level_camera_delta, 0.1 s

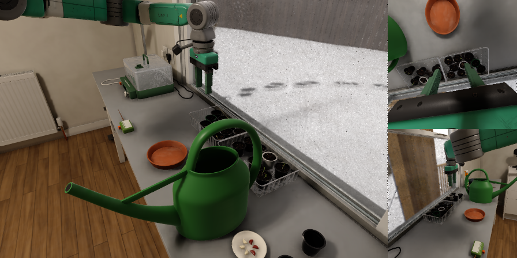R 24 326 769, 0 100 0, -44 0 90, 57. Camera 1375, -2 54 84, 100 3 0

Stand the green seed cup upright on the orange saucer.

R509543540501500499500
